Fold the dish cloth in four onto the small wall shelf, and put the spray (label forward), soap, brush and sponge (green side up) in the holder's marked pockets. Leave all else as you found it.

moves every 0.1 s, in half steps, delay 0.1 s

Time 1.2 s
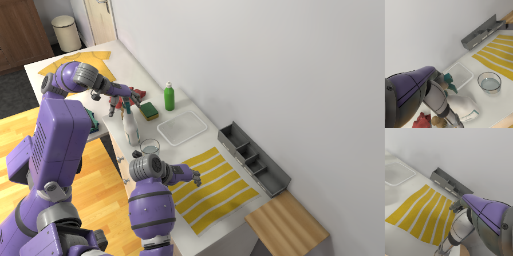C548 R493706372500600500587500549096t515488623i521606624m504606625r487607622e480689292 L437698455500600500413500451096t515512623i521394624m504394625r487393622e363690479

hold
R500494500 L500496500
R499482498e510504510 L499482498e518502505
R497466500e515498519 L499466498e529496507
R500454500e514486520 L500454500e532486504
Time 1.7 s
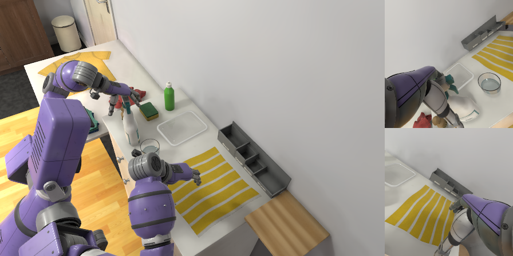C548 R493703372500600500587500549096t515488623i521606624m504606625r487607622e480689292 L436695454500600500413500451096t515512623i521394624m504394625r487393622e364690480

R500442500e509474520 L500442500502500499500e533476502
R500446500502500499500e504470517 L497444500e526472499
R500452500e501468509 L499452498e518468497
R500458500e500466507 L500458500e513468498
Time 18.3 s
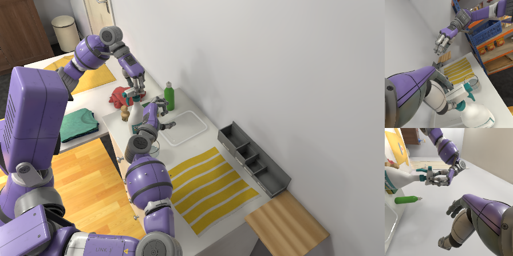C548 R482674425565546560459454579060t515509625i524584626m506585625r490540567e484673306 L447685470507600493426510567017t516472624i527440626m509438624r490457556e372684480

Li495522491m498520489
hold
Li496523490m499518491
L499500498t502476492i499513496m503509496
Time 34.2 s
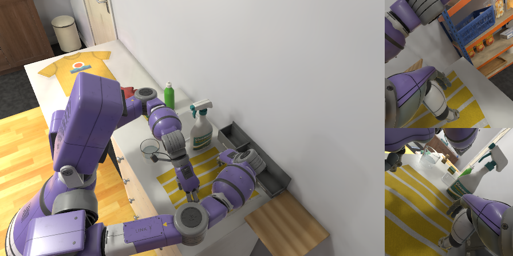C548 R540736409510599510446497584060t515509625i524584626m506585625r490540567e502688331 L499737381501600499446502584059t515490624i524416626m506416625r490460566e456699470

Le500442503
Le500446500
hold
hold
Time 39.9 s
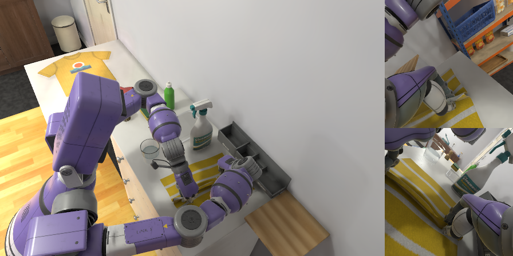C548 R539747409510599510445497584000t515535625i524549625m508549626r490541558e502694332 L499747381501600499446501584000t515472623i522458623m506457623r490457556e457691470

hold
Rr500501499
R502506499r500501499 L501506502
R500490500r500501499 L500492503
R496470501e503476491 L497470502
R491440504 L491442504
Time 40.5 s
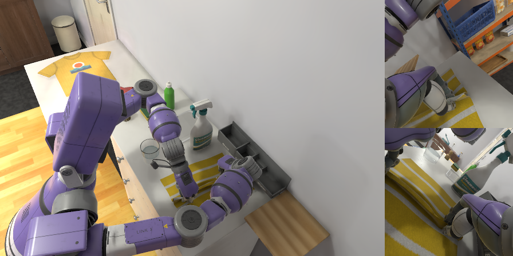C548 R539745409510599510445497584000t515535625i524549625m508548626r490543556e502692331 L499746381501600499446501584000t515471623i522458623m506457623r490457556e456689471

R486422507t500510497i498495498m498494497 L486422507500500500500
R480410514501500502500t500507498i499496499m498495498r500500501 L480412514501500502500
R478410518r500499502 L478408520502502503500e476448512
R474414523504500502500r500499503 L471412528506502505500e472444512
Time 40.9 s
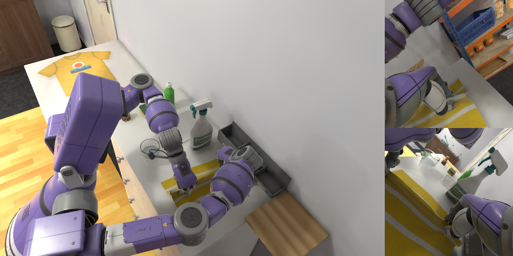C548 R537731411510599510446497584000t515535625i524549625m507548626r490543556e503686331 L496732383501600499445501584000t515471623i522458623m506457623r490457556e454683473

R468412532505500504500 L466410536509502506500
R463418538505500504500e490458521 L459416543510502508500
R462430543508500504500r500500501e489464520 L458430549511502509500
R469476539510500508500 L466476543514500510500
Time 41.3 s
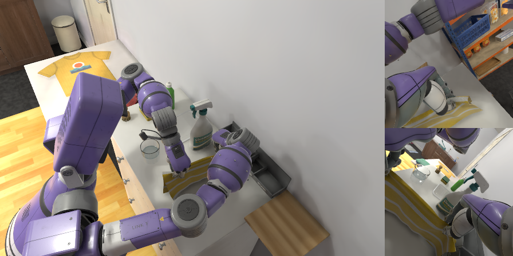C548 R530711418508599514446493584000t515534625i524549625m507548626r490542559e501675334 L488711391497600505447494584000t515471623i522458623m506457623r490457556e444672477

R483524521511500509500 L481524525514500510500
R513546481510498508500t500509498 L511546485511500509500
R538546442511498505500t500508498 L537546445509500506500
R551544423508498504500 L550544421508500504500
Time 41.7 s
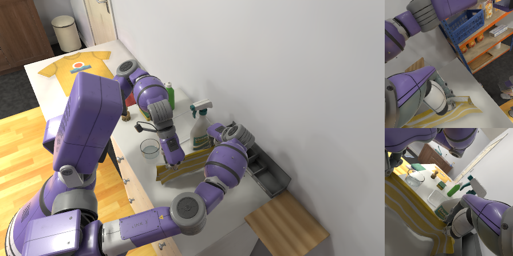C548 R527714421503598520446485583000t515534625i524549625m507548626r490542559e502679333 L485714395492599513447485584000t515471623i522458623m506457623r490457556e446672476

R548546425506500505500e508532453 L547544424507500503500e581498431
R541548433505500504500 L542548431505500504500
R537550440504500502500 L538548442504500502500
R534552444 L536552443503500500500
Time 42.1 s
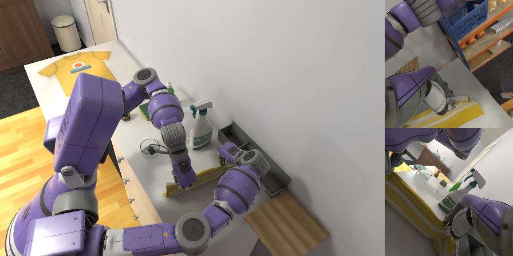C548 R536723406500597525446479581000t515534625i524549625m507548627r490542559e504687322 L494723380488598518448479583000t515471623i522458623m506457623r490457556e463672463

R532554448501498502500 L534554447
R533552450504498502500 L531554449503500500500e539520448
R532554451 L531552449e537518445
R530552452501500502500 L532550451
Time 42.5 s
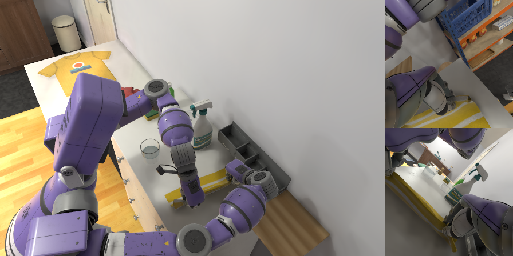C548 R543734395499596528446476580000t515534625i524549625m507548627r490542559e504694318 L501734369487597520449476582000t515471623i522458623m506457623r490457556e473676451

R530552452501500502500 L530552452501500502500
R524538461 L526540460
R518528473 L518530473502500499500
R509516484500500500500 L510516486
